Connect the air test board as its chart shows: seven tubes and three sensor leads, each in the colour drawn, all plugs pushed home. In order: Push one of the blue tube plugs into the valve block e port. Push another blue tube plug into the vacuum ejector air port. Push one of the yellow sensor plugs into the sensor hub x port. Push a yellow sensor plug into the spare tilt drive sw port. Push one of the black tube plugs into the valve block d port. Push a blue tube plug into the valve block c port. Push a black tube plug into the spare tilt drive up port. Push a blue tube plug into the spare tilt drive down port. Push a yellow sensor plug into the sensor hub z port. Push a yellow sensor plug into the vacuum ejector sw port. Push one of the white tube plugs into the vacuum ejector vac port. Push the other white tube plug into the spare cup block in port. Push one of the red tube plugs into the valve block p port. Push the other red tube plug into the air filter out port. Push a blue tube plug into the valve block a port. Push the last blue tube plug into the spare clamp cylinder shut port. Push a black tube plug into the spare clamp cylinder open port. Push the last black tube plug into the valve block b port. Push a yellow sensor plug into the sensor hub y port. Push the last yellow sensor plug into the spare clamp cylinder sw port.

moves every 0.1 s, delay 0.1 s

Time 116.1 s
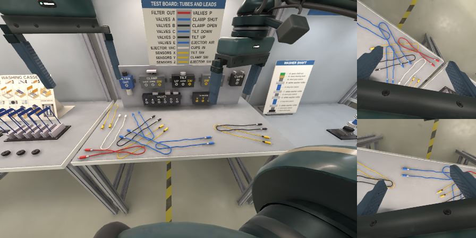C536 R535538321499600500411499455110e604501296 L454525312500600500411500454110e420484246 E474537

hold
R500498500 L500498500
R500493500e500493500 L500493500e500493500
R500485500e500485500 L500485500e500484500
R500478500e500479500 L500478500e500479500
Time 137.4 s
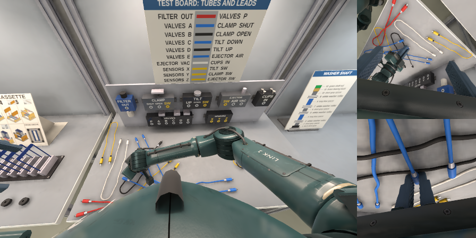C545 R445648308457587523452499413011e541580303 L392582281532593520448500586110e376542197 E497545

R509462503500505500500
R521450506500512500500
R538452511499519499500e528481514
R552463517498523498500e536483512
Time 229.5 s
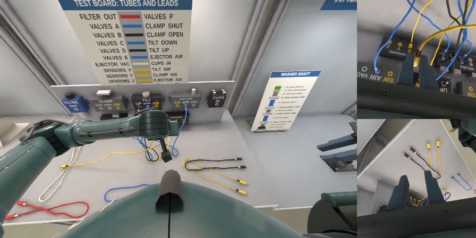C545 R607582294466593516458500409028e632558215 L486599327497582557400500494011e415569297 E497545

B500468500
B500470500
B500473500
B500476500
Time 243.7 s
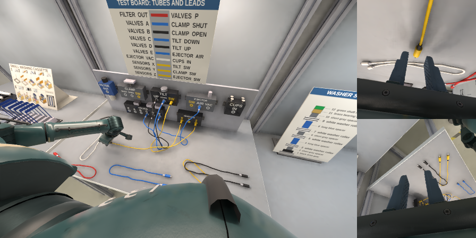C545 R622582258472593525432500426028e621558176 L401645346444581517470500405029e386562290 E515545

L499509500
L499506500500500500472
hold
hold
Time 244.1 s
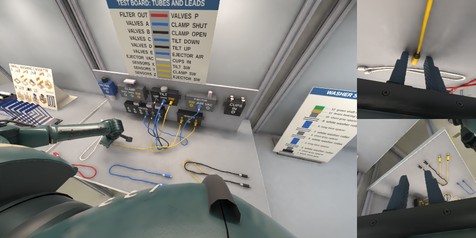C545 R622582259472593526432500426028e621558176 L400648345444581517471499404019e387564290 E515545

hold
hold
hold
L500502502
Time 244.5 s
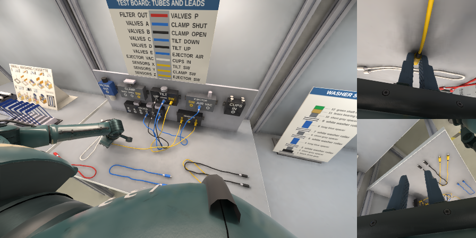C545 R622582259472593526432500426028e621558176 L400648346444581517470499404011e387564290 E515545

L500494502
L501482502
L503461500500504499500
L509445498499509498500
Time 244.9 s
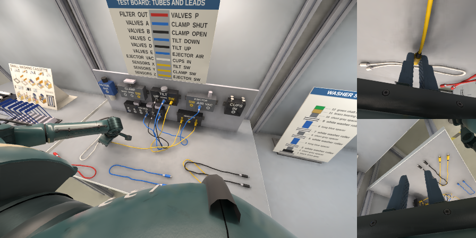C545 R622582258472593525432500426028e621558176 L400643346444581518470500405011e386562289 E515545

L523441496497517494500
L539447493495524490500
L554458490493526489500
L563468488493526491500
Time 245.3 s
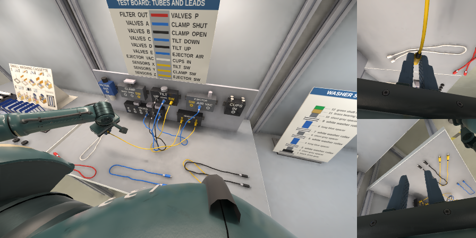C545 R622582259472593525432500426028e621558176 L416618343463589527441500419011e380550283 E515545

L568476488493524493500e511504519
L570481489494523495500e519508529
L571484489496521497500
L570486489498520498500
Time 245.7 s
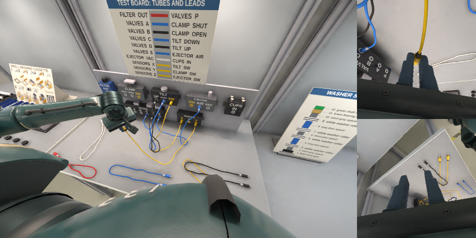C545 R622582258472593525432500426028e621558176 L441610339478593529420500441011e384552290 E515545

L570487491499520499500
L570488492501521501500
L571489494504521502500e553511539
L571490497506521501500e556507534
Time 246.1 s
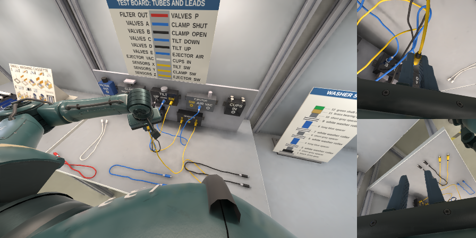C545 R622582258472593525432500426028e621558176 L474604336488593536404499471011e406561311 E515545

L571491503509523501500e556504528
L571493510512525501500e552501522
L566496524513527499500e540499514
L557500537512526498500e526497508
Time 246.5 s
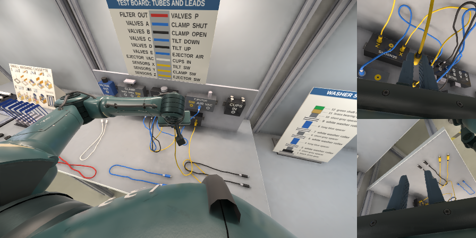C545 R622582258472593525432500426028e621558176 L504601341503586551400500506011e428561321 E515545

L540503546508519498500e515496505
L524504548504510499500e509497503
L512504538501504499500e507498502
L506503524
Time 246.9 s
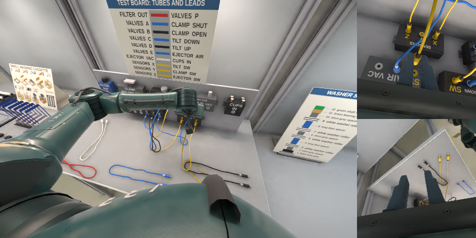C545 R622582258472593525432500426028e621558176 L516603358514582555403500525011e434560322 E515545

L501502512
hold
hold
hold
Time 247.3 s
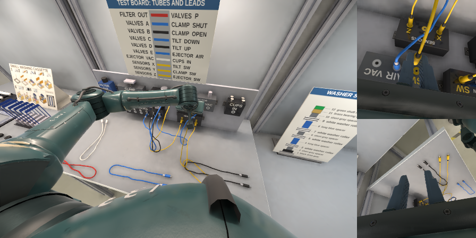C545 R622582258472593525432500426028e621558176 L517603361514582556403500525011e435560323 E515545

L500500500
L500500501
L498500506
L497499510
L497499512
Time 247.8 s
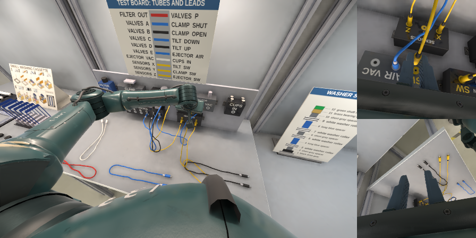C545 R622582258472593525432500426028e621558176 L516603363514582555403500525011e434560323 E515545

L498499511501499500500
L499499511
L501499510
L502500510
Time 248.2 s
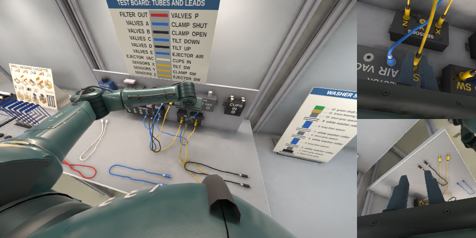C545 R622582258472593525432500426028e621558176 L516603368514582556403500524011e435559323 E515545

L502500509
L501500509501500500500
L499500511
L499500513
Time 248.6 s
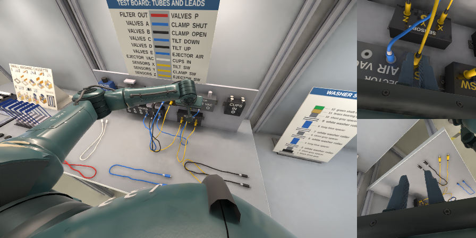C545 R622582259472593526432500426028e621558176 L517603371514582556403500525011e436559323 E515545

L498500513502498500500
L498500516
L498500519
L497499519503498499500
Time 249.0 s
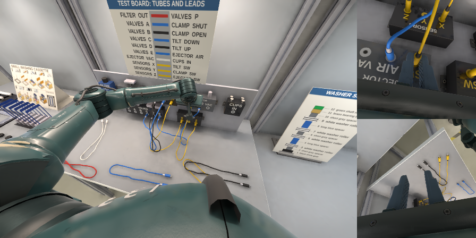C544 R622582259472593526432500426028e621558177 L517603373514582555403500524011e437559324 E515545

L497499520
L497499520504498500500
hold
hold
hold
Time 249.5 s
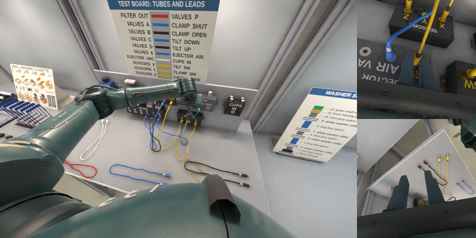C544 R622582259472593526432500426028e621558177 L517603374514582555403500524011e438559324 E515545

L498500510504499500500
L499500502502499500517e498498500
L500500500e498497500
hold
hold
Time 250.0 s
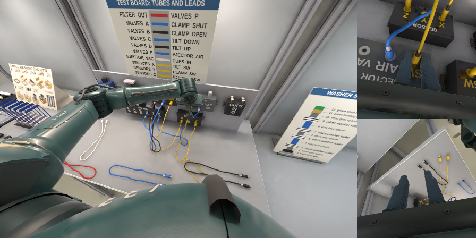C545 R622582258472593525432500426028e621558175 L517603373514582556403500524025e437559323 E515545

L500499498
L498495492
L495489484
L488482469
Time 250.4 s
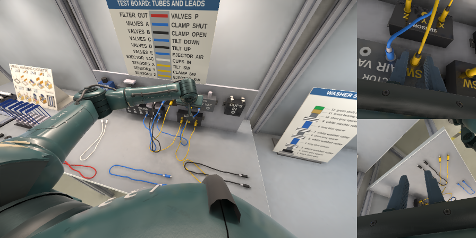C545 R622582258472593525432500426028e621558176 L516602370514582556403500524028e435558323 E515545

L480478457500498500500
L467477456499495500500e471490495
L455478461498493500500
L444482473498492501500
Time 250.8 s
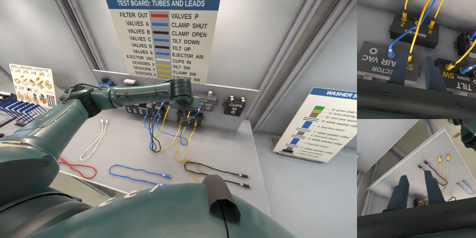C545 R622582258472593525432500426028e621558176 L509594356512581557402500521028e427556322 E515545

L438487484498492501500
L434491494498493501500
L432495500498493500500e442487463
L432498505498493500500
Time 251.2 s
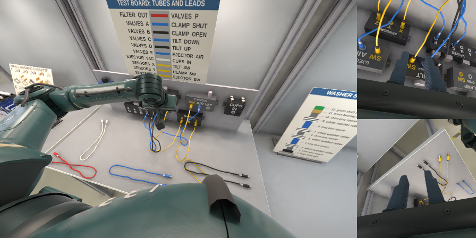C545 R622582258472593525432500426028e621558176 L484587347506583556401500510028e406552313 E515545

L432501508499494501500
L433504511499494501500
L434505514500494500500
L435508516500495500500
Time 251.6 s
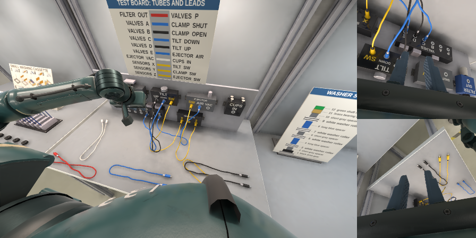C545 R622582258472593525432500426028e621558176 L455587350500584555400500501028e385547293 E515545

L436511517500495500500
L437514519500494500500
L438516520500494501500
L440519522501494501500
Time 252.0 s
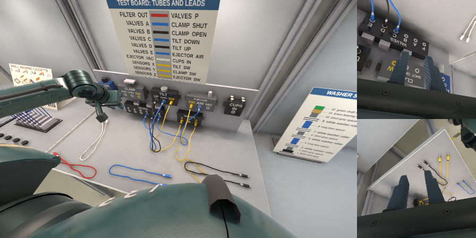C545 R622582258472593525432500426028e621558176 L428592357497584554400500493028e376542275 E515545

L441523523501494500500
L443527524501494500500
L446530525501494500500
L452535526502494501500
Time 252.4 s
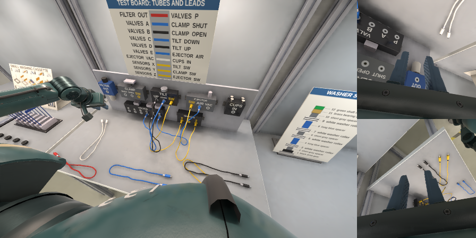C545 R622582258472593525432500426028e621558176 L403601366492584554401500485028e374540271 E515545

L456541527502493501500
L465547528501493500500
L473551528501493500500e516522532
L485551524501495500500
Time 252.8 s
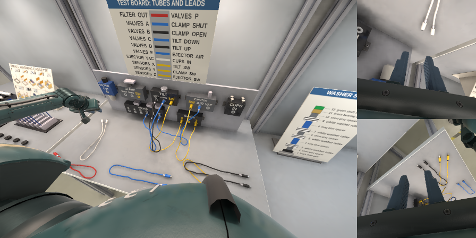C545 R622582258472593525432500426028e621558176 L383618377486583555403500475028e377546278 E515545

L495546520501497501500
L501536511500498500500
L503523505
L503511502
